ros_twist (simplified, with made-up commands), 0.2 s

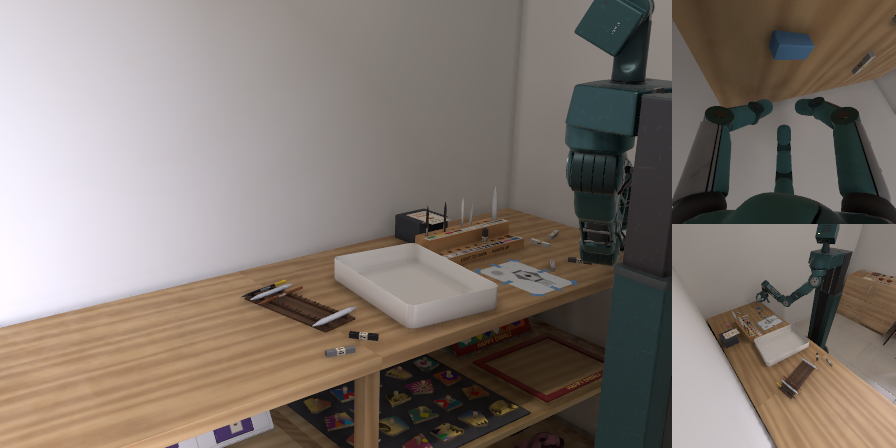R 373 -530 81, 47 -56 -69, 78 -11 62, 32, tips 0 -24 152, 21 12 153, -21 12 153. Base. Camera -879 1284 747, 79 -54 -30, -56 -83 0

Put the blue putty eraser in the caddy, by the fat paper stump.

twist: {linear: {x: 0.019, y: -0.021, z: -0.031}, angular: {x: 0.44, y: -1.04, z: -0.85}}
gripper: {position: 0.032}
thumb: {thumb_x: 0.000, thumb_y: 0.000, thumb_z: 0.000}
index: {index_x: 0.000, index_y: 0.000, index_z: 0.000}
middle: {middle_x: 0.000, middle_y: 0.000, middle_z: 0.000}
cmd_vel: {linear: {x: 0.000, y: 0.000}, angular: {z: 0.00}}
